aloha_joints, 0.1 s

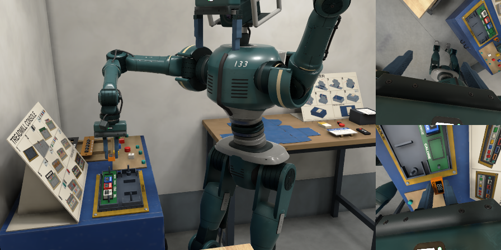R joints 100 59 -114 111 -93 72 -3, 431 -271 979, 5 0 -100, 82 -58 4, 23. L joints 156 30 -121 84 -37 105 -134, 379 172 1386, 0 0 -100, 0 -100 0, 110. Torso joints 474. Base. Camera 1129 798 1472, -68 -67 -30, -70 72 -2
[2.729, 0.518, -2.112, 1.468, -0.643, 1.837, -2.345, 1.00, 1.742, 1.021, -1.987, 1.935, -1.619, 1.257, -0.050, 0.21, 0.474, 0.000, 0.000, 0.000]

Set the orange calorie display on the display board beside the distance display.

[2.729, 0.519, -2.112, 1.468, -0.643, 1.837, -2.345, 1.00, 1.707, 0.876, -1.955, 1.822, -1.619, 1.235, -0.012, 0.17, 0.474, 0.000, 0.000, 0.000]
